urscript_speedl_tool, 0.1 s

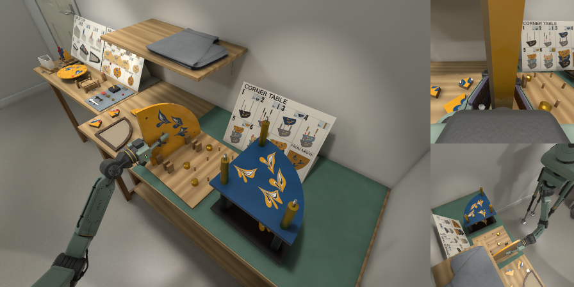R -226 682 724, 68 0 74, 74 0 -68, 12. Base. Camera 1604, 0 71 70, 100 0 0

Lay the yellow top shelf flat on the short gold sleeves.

speedl(in_tool([0.060, -0.001, -0.003, 0.00, 0.00, 0.00]), a=5)
rq_move(254)
set_base([0.000, 0.000, 0.00])
